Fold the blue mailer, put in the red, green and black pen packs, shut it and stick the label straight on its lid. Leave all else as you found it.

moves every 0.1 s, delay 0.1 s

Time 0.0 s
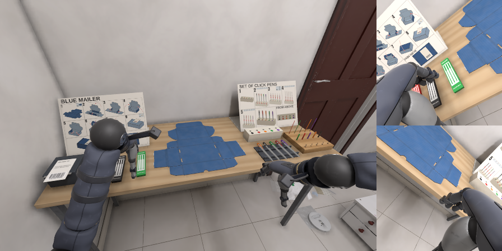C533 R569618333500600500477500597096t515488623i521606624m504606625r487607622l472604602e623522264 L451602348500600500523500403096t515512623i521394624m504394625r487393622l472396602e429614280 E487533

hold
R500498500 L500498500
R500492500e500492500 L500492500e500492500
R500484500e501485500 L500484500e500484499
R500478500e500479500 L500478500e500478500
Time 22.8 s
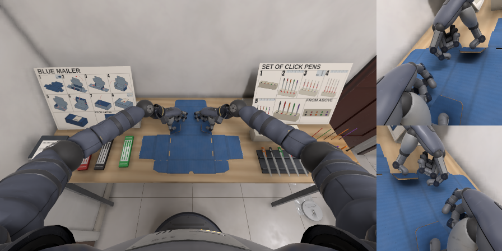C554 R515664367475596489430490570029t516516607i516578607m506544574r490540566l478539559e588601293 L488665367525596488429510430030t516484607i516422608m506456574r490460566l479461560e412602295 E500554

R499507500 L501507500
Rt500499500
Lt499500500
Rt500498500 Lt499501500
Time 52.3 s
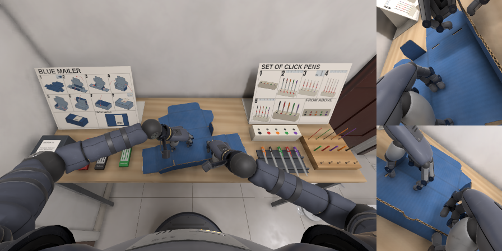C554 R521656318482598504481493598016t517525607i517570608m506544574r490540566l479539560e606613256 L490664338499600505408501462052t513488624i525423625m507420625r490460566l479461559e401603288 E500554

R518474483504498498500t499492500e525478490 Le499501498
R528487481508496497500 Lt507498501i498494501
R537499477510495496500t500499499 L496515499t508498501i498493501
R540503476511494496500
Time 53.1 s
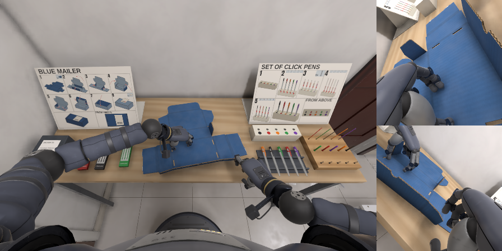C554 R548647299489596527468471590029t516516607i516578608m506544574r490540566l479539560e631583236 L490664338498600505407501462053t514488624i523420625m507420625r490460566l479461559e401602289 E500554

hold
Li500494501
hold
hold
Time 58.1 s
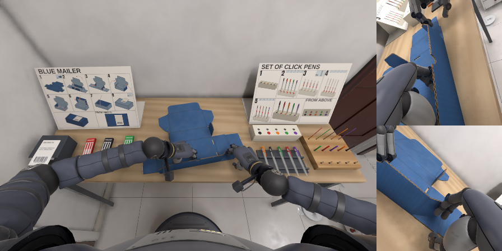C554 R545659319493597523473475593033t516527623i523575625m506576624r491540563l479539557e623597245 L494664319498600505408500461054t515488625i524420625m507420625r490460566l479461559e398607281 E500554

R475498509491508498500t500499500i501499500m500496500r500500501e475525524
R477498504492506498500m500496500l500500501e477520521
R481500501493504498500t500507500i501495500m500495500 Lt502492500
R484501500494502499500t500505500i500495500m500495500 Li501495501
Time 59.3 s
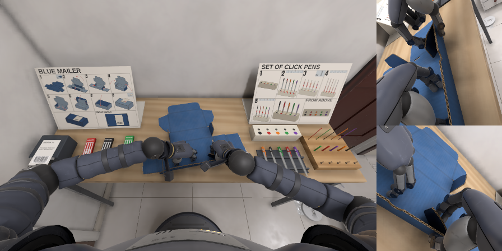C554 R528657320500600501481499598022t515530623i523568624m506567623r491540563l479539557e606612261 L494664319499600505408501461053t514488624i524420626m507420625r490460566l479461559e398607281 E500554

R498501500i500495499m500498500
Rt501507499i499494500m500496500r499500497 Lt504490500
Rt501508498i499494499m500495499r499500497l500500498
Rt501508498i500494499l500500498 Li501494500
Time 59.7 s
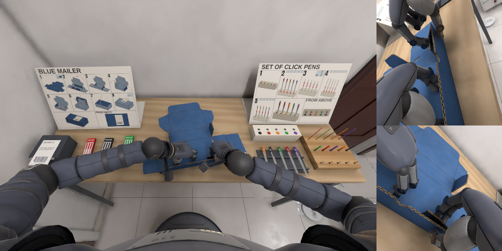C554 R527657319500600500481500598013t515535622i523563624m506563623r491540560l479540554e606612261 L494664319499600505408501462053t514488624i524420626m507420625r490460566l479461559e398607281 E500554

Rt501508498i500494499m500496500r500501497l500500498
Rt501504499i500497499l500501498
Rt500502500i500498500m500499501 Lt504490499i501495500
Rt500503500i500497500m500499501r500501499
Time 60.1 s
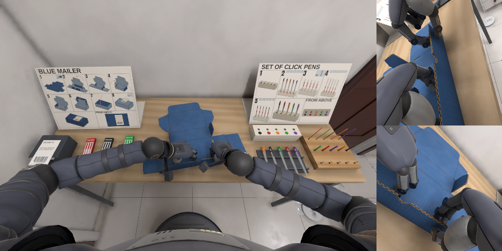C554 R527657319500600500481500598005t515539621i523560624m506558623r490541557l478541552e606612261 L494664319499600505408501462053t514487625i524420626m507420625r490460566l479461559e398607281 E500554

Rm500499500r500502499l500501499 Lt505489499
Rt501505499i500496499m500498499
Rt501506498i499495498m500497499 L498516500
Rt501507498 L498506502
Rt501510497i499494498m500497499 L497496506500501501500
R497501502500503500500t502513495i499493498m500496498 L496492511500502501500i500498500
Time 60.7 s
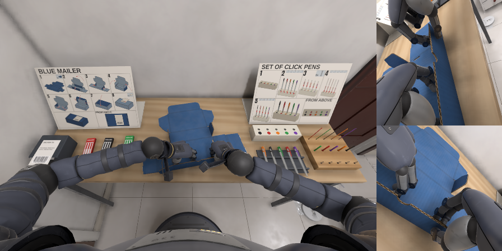C554 R527657319500600500481500598004t515539622i523558624m506557623r490543556l478542551e606612261 L493664319498600505408500462049t517482624i524418625m507420625r490460566l479461559e398607280 E500554

R493501501500505500500t502515494i499492497m499494497 L495492515500504500500t498506501i499502500
R490501499500506500500t503517493i498490497m499492497 L493496515500504500500t496509501i499504500
R490501499500506500500t502515494i498491497m499493497 L492498515500505500500t496509501
R490501500500507500500 L493499515500505500500t498505500
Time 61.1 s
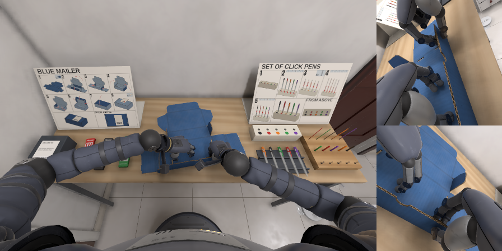C554 R524657319500600500487500599002t514540622i523558624m506557623r490543556l478542551e602615260 L491662324498600505406500466049t517482624i524417626m507420625r490460566l479461559e396603283 E500554

R491501500500507500500t503516494i499490497m500492497 L494499515500505500500i500501500
R491501500500506500500t503517493m500491496 L494499515500505500500
R492501500500506500500 L493499515500505500500
R495502500t504521492i498489496m499490495 L493498515500505499500
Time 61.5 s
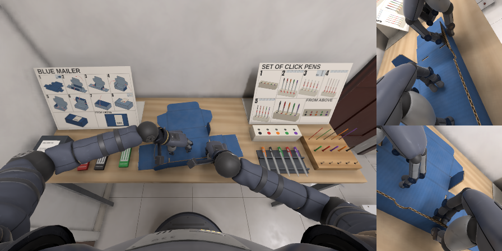C554 R520657318500600500497500600002t514539622i523557625m506556623r490543556l478542551e595619261 L488661330498600505404500473053t515487625i524419626m507420625r490460566l479461559e396599286 E500554

Rt504523490i498488495m499489494 L495499514500505500500
L497499509
Rt505524489i498487495m500487494 L499500503500501500500
hold
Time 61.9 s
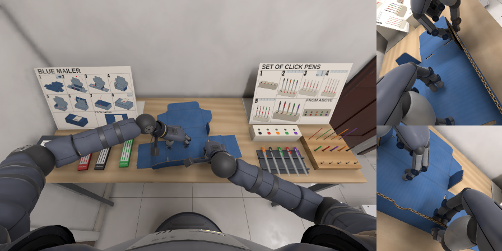C554 R519657319500600500500500600002t514540623i524556625m505556623r490543556l478542551e593620261 L486661335499600505402500479053t515487624i524419626m507420625r490460566l479461559e397597289 E500554

hold
hold
hold
L500501500
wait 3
R499502500499502500500
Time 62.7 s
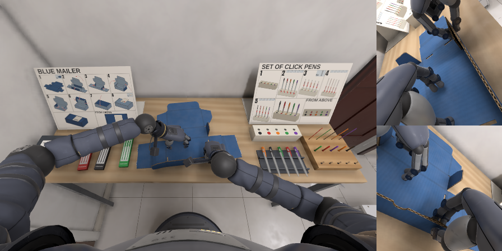C554 R519657319500600501500499600002t514539623i525556625m507555624r490543556l478542551e593620261 L486661335499600505402500480053t515487624i524419626m507420625r490460566l479461559e396597289 E500554

R499502501499505500500t505525489m498487493
R499502502500505500500
R499502502500505500500
R500502502500506500500e494502503
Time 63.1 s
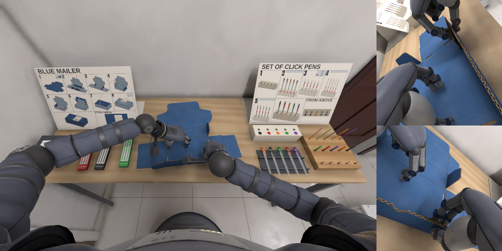C554 R519657319500600500506500600001t513539623i524555625m503555624r490543556l478542551e591621261 L486661335499600505402500479053t515487624i524419626m507420625r490460566l479461559e397597289 E500554

R500502502500506500500
R500502502
Rt508526488i497490495m502486492
hold
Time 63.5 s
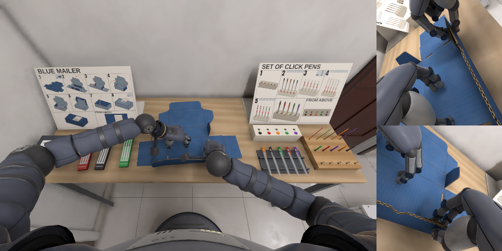C554 R519657319499600500512500599001t513539623i524554624m503555624r490543556l478542551e589622262 L486661335499600505402500480053t515487624i524419626m507420625r490460566l479461559e397597289 E500554

hold
L499504497500498500500
L497508494500496500500
L497510492500495500500
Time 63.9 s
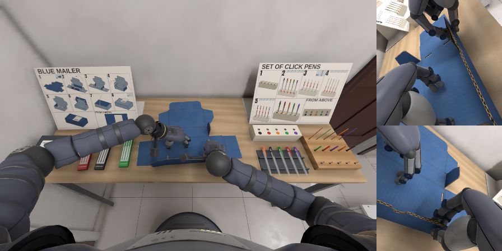C554 R519657319499600500512500599001t513539623i524555624m505556624r490543556l478542551e589622262 L486662335499600505403500478053t515487624i524419626m507420625r490460566l479461559e396597289 E500554

R500502501500499499500t506519492i498492497m500489494 L498509492500495500500e496502494
R501501501500495499500t502507498i499497499m500496498 L498510495500496500500
R502500501500490500500t500499500i500501500m500501500 L499512499
R503499501500487500500t500498500i500502500m500502500 L499516500
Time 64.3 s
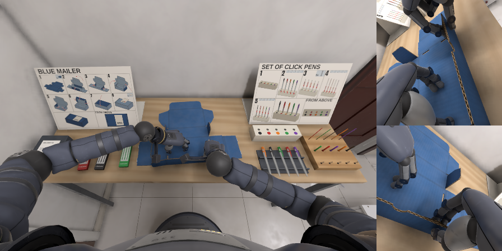C554 R519657320500600500507500600003t514538623i523556625m505556624r490543556l478542551e590622262 L485664333499600506404501471053t515487624i524420625m507420625r490460566l479461559e395599286 E500554

R504498502500487500500t500500499i500499500m500501500 L498520499
R504494503500491500500t499500500i500500499m500501500 L497521499
R504488504t500496499i500504499m500505500 Lt500496500
R505473504499497501500t500485500i501514500m500514501r500497503l500499501 Li500496501
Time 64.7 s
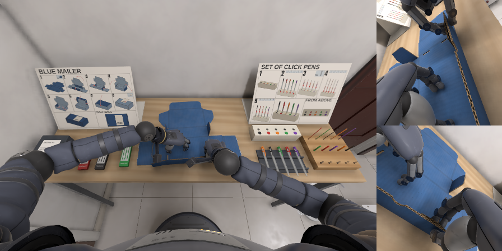C554 R520655320500600501492499600007t514535624i524557624m505557624r490543556l478542551e596618264 L486665334499600506404501471055t515490624i523423625m507420625r490460566l479461559e395599288 E500554

R507462504500494501500t501477500i500523500m501519501r500498506l501498505 Lt501494501i500495501
R511468506500489501500m501515501r500499505l500498504 Lt501493501
R514480508500484500500t501492501i499508501r500500503l501499506 Li501494501
R515488510500482501500t501500501i500500501r500500502e531472503 Lt501493501
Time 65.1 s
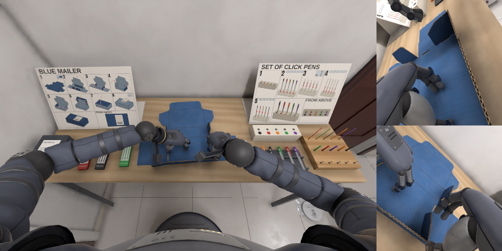C554 R524642321499600501480499598049t514514624i524579624m506576625r490541561l478540555e601613267 L486665334499600506404501471054t515489624i523422625m507420625r490460566l479461559e396599288 E500554

R514492510500482501500r500500502l501500504 Lt501492500i501494501
R514495511501482501500r500500502l500500502 Li500493501
R514498511501482501500t500501500r500500502 Lt501491500
R515502510500482502500r500500502 Li500493501
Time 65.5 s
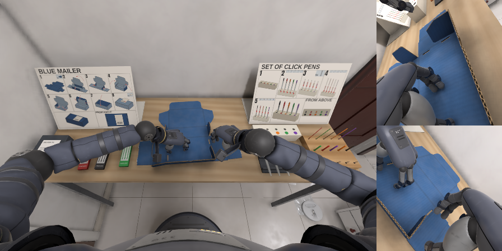C554 R530638324498600503455497589047t515515625i524578625m506577625r490540564l479539559e613602267 L486664334499600506404501471054t515489624i524422625m507420625r490460566l479461559e396599288 E500554

R515504510500482502500r500500502 Lt501491500i500493501
R515507510500482501500 Lt501491500i501492501
R515509510500482501500 Lt501490500
R515511511501482502500 Li501492500
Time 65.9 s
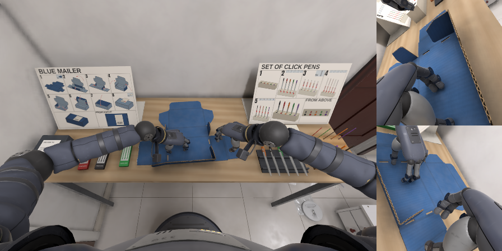C554 R536640327496600502433496574047t515516625i524578625m506577625r490540566l479539559e621592265 L486664334499600506404501471053t515488624i524421625m507420625r490460566l479461559e396599288 E500554

R515512511501482502500
R515513511501482501500 Lt501490500i500492500
R515514511500482501500
R515515510500482501500
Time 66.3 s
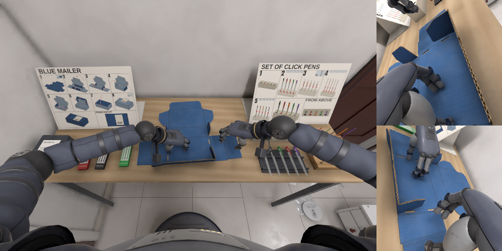C554 R542644331493600503416493554047t515516625i524578625m506577625r490540566l479539559e624586265 L485664334499600505404500471053t515488625i524420625m507420625r490460566l479461559e396599288 E500554

R515515510501481501500
R515515511501481501500 Lt501490499
R514514511501482501500
R514515511501482501500
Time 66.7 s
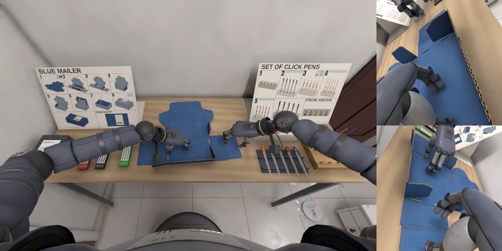C554 R549650334491600502405491529047t515516625i524578625m506577625r490540566l479539559e623586268 L485664334499600505404500471053t515487624i524420625m507420625r490460566l479461559e396599288 E500554

R513514510500483501500
R509509507500489501500 Li501492501
hold
Lt501489500
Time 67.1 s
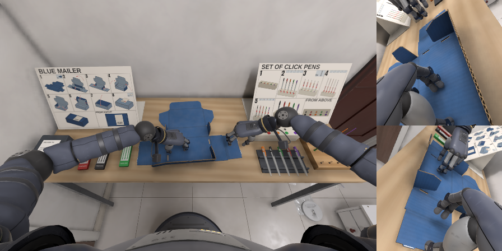C554 R553654336489599501401489510047t515516625i524578625m506577625r490540566l479539559e620590271 L485664333499600505404501471053t515487624i524420625m507420625r490460566l479461559e396599287 E500554

R500502503
hold
Rt500497501i499504501m500496499
Rt500489501i497513501m499480488
Rt500479500i495521500m499472472
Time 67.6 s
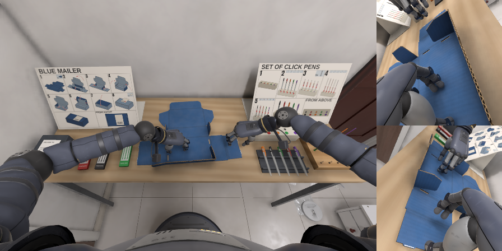C554 R553654336489599501401489510048t515515625i524579626m506577625r490540566l479539559e620590271 L485664334499600505404501471053t515487624i524420625m507420625r490460566l479461559e396599288 E500554

Rt500477498i493520498m500472458 Li500493501
Rt500482497i494515497m501486464
Rt500491498i498507498m501495479
Ri498503499m501499492 Li500492501
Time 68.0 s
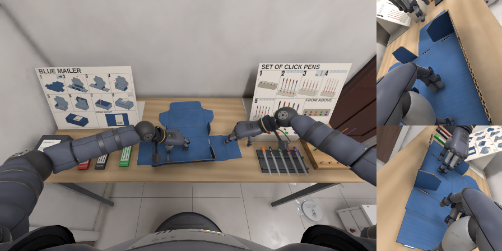C554 R553654336489599501401489510067t515491624i517602625m505544583r490540566l479539559e620590271 L485664334499600506404501471053t515487624i524420626m507420625r490460566l479461559e396599288 E500554

Ri499501500m500500497
R501503503t500504501i499492501m500500498
R502506505500500501500t500512502i500489502 Lt501488499
R502509507500500502500t500513501i500488501
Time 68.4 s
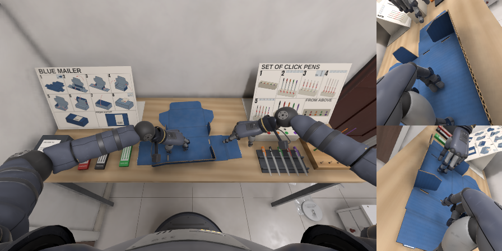C554 R553654336490599502401489510070t515488623i515603625m506544575r490540566l479539559e620590271 L485664334500600506404501471053t515487624i524420626m507420625r490460566l479461559e395599288 E500554

R503511508499500502500t500512499 Li500492500
R503511508499500502500t500510493
R503511508500500502500t500511486i500494490
R503511508500500503500t501511484i500491485 Lt501489500
